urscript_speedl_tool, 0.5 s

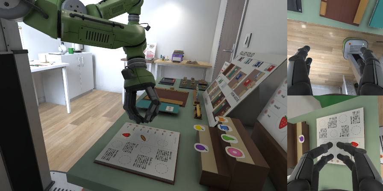R 13 217 413, 18 88 -45, -91 32 27, 8, tips 18 -13 146, 18 11 145, -18 12 146, -18 -12 146. L -57 56 903, 0 100 0, -15 0 -99, 126, tips 18 74 147, 18 -74 147, -18 -74 147, -18 74 147. Base. Camera 284, 2 33 94, 100 -5 0

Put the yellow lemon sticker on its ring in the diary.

speedl(in_tool([-0.088, -0.175, 0.052, 0.68, -0.01, 0.26]), a=5) # right
rq_move(226) # right
set_thumb([0.000, 0.000, 0.000]) # right
set_index([0.000, 0.000, 0.000]) # right
set_middle([0.000, 0.002, 0.000]) # right
set_ring([0.000, 0.000, 0.000]) # right
speedl(in_tool([0.001, -0.001, 0.001, 0.00, 0.00, 0.00]), a=5) # left
rq_move(0) # left
set_thumb([0.000, 0.000, 0.000]) # left
set_index([0.000, 0.000, 0.000]) # left
set_middle([0.000, 0.000, 0.000]) # left
set_ring([0.000, 0.000, 0.000]) # left
set_base([0.000, 0.000, 0.000])
